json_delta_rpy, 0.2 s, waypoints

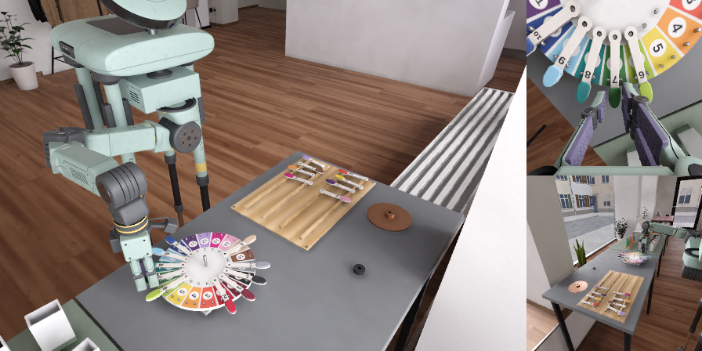R 623 -349 60, 0 0 -100, 92 -39 0, 23. Base. Camera 1204 -535 690, -61 57 -55, 68 73 -1

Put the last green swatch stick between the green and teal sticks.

{"arm": {"position": {"x": 0.0, "y": 0.0, "z": 3.0}}, "base": {"forward": -0.1, "left": 0.0, "turn_left": 0.0}}
